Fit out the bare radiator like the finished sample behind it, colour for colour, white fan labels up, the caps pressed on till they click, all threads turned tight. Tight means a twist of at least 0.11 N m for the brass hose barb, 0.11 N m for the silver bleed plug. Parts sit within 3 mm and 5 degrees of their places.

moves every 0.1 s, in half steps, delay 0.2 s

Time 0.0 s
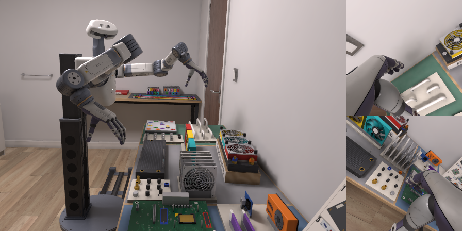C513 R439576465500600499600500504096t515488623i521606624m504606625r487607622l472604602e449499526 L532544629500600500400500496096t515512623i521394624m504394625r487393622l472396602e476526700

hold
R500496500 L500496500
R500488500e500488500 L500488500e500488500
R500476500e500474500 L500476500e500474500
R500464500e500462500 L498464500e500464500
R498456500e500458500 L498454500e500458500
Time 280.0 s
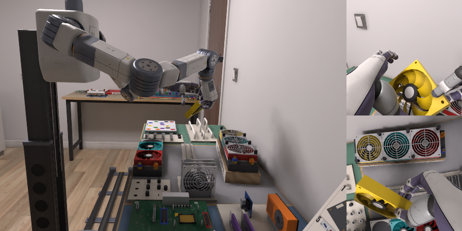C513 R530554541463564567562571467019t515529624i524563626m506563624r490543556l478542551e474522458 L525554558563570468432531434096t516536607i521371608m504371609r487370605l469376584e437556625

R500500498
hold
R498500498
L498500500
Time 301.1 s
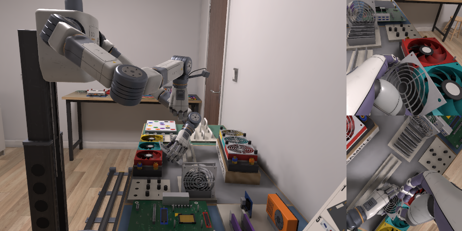C513 R507565524498571571502571429014t515532624i524562625m507561626r490540566l479539559e464526440 L493619547435576495492501600096t516519619i521386619m504393624r487390620l472396603e462541597

R499482484 L500466500
R503468466 L500454502500498500500e505482560
R510466444492500500500 L495450512504488496500
R517476425484500499500e497462468 L487454523510476492500
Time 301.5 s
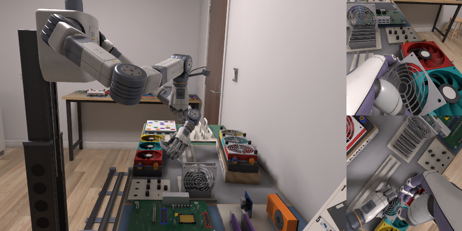C513 R507562521498571571502571429014t515532624i524562625m507561626r490540566l479539559e463524437 L493612547435576494492501600096t515519619i521387619m504393624r487390620l472396603e462539606

R527496421474500499500 L481470529512470490500
R535518420464500500500 L479482531512466490500
R539530420460500500500 L479492531511466488500
R541532420460500500500 L481494531513466487500
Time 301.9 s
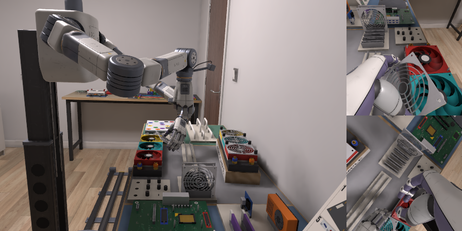C513 R513561503498582557503557418014t515532624i524562625m507561626r490540566l479539559e463518433 L490606552443581488471493596096t515519619i521387619m504393624r487390620l472396603e457535630

R541532418460500498500 L479496529514466489500
R539532420460500498500 L479494529514466489500t499496501i500506502m500505501r501504501
R539532420460500498500 L479494531513466487500
R539534420460500498500 L479494531513466487500
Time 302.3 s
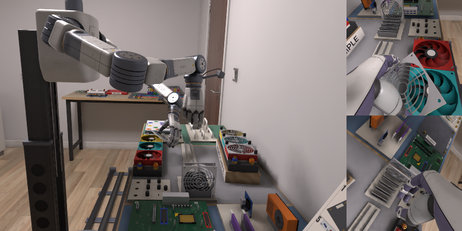C513 R521569485499595531503531405014t515532624i524562625m507561626r490540566l479539559e465515434 L486605558454587484448488584096t515519619i521387620m504393625r488390620l472396603e449529645

R537546426462500500500e513498517 L479496531514466489500
R533560435468500499500e513508523 L479496529514466489500
R522566457480500499500e505518520 L479498529513468487500
R507568484490500498500e501524518 L481496529513466487500
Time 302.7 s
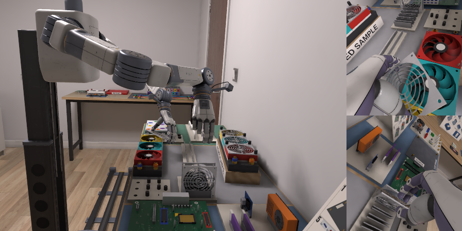C513 R529578468499600504503504400014t515532624i524562625m507561626r490540566l479539559e468515438 L482604565466593483427486567096t515520619i521388620m504393625r488391620l472396603e443523655

R500544498 L481496529513466487500
L481496529513466487500
R500500502 L481496531513466487500
L481498531515464487500
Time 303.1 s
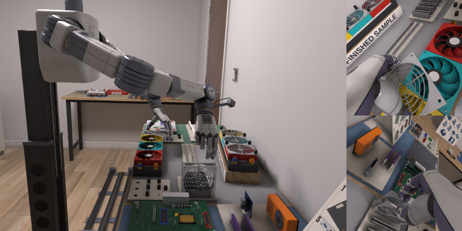C513 R530587466500600500503500400014t515532624i524562625m507562626r490540566l479539559e468519440 L478603571479597485412488546096t515520619i521388620m504394625r488391620l472396603e433526660

L481498529515464487500
L481498527513466487500
L481498527513468487500
L483500527513468487500
